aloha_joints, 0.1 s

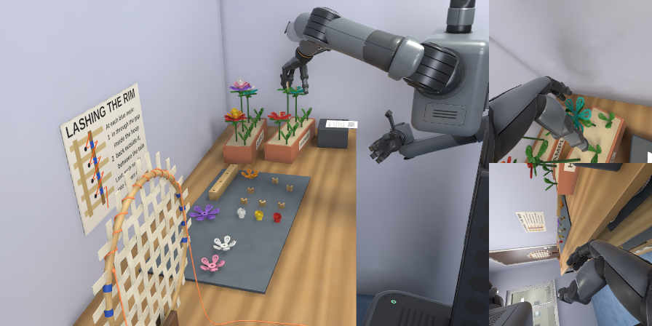R joints -43 15 -10 111 -75 83 -160, 217 -57 941, -34 83 44, 64 55 -53, 50, tips 17 13 124, 27 79 125, 6 80 125, -16 80 121. L joints 109 19 -96 63 -89 50 -134, 591 -195 1060, 0 -1 -100, -90 44 0, 92, tips 17 7 124, 29 -101 125, 6 -101 125, -13 -40 66. Torso joints 682. Base. Camera -25 1328 1491, 45 -79 -41, -88 -47 -5
[1.895, 0.339, -1.668, 1.104, -1.546, 0.869, -2.346, 0.96, 0.017, 0.007, 0.124, 0.029, -0.101, 0.125, 0.006, -0.101, 0.125, -0.013, -0.040, 0.066, -0.756, 0.267, -0.177, 1.936, -1.314, 1.441, -2.795, 0.52, 0.017, 0.013, 0.124, 0.027, 0.079, 0.125, 0.006, 0.080, 0.125, -0.016, 0.080, 0.121, 0.682, 0.000, 0.000, 0.000]

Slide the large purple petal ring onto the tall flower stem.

[1.905, 0.347, -1.657, 1.103, -1.536, 0.884, -2.356, 0.98, 0.017, 0.009, 0.123, 0.029, -0.102, 0.125, 0.006, -0.103, 0.125, -0.013, -0.040, 0.067, -0.757, 0.267, -0.177, 1.936, -1.314, 1.441, -2.796, 0.52, 0.017, 0.013, 0.124, 0.027, 0.079, 0.125, 0.006, 0.081, 0.125, -0.016, 0.080, 0.121, 0.682, 0.000, 0.000, 0.000]
